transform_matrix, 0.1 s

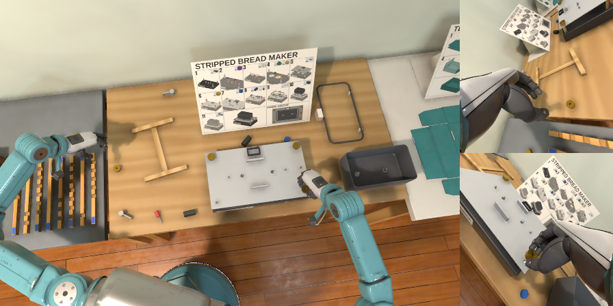R 555 -300 137, 0 1 -100, 79 61 0, 17, tips 15 29 124, 24 62 125, 6 59 125. L 499 403 143, 0 0 -100, -83 56 0, 34, tips 16 -22 125, 24 -71 126, 6 -71 125. Base. Camera 268 -124 1195, 31 8 -95, 26 -97 0
right matrix: -0.610 0.792 -0.001 0.555 0.792 0.610 0.005 -0.300 0.005 0.002 -1.000 0.137; gripper: 0.017; thumb: 0.015 0.029 0.124; index: 0.024 0.062 0.125; middle: 0.006 0.059 0.125
left matrix: -0.562 -0.827 0.001 0.499 -0.827 0.562 -0.004 0.403 0.003 -0.003 -1.000 0.143; gripper: 0.034; thumb: 0.016 -0.022 0.125; index: 0.024 -0.071 0.126; middle: 0.006 -0.071 0.125
base: 0.000 0.000 0.000

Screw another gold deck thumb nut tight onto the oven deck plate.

right matrix: -0.609 0.793 0.001 0.559 0.793 0.609 0.002 -0.308 0.001 0.002 -1.000 0.133; gripper: 0.002; thumb: 0.016 0.039 0.122; index: 0.022 0.054 0.123; middle: 0.006 0.056 0.124
left matrix: -0.562 -0.827 0.000 0.499 -0.827 0.562 -0.004 0.403 0.003 -0.002 -1.000 0.142; thumb: 0.015 -0.022 0.125; middle: 0.007 -0.072 0.126
